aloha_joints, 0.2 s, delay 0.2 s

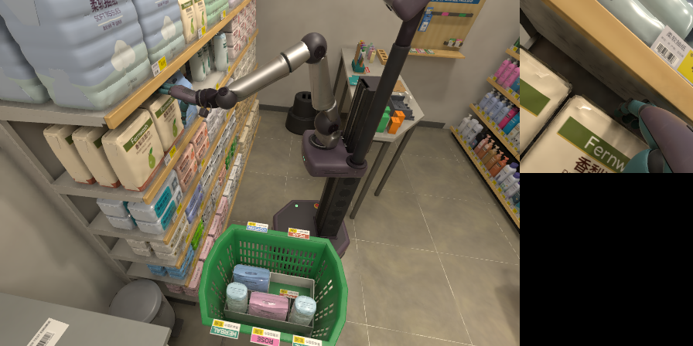R joints -17 22 6 89 68 -35 -62, 716 144 1233, 71 -13 -69, 68 -12 72, 96, tips 15 -29 113, 21 122 113, 4 123 114, -13 123 112, -29 119 90. Torso joints 684. Base. Camera 381 964 1702, -1 -72 -69, -100 0 2
[-0.295, 0.392, 0.104, 1.552, 1.191, -0.618, -1.085, 1.00, 0.015, -0.029, 0.113, 0.021, 0.122, 0.113, 0.004, 0.123, 0.114, -0.013, 0.123, 0.112, -0.029, 0.119, 0.090, 0.684, 0.000, 0.000, 0.000]

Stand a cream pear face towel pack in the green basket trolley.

[-0.282, 0.428, 0.098, 1.503, 1.165, -0.594, -1.077, 1.00, 0.015, -0.023, 0.116, 0.021, 0.119, 0.115, 0.004, 0.121, 0.115, -0.013, 0.122, 0.112, -0.029, 0.118, 0.092, 0.684, 0.000, 0.000, 0.000]
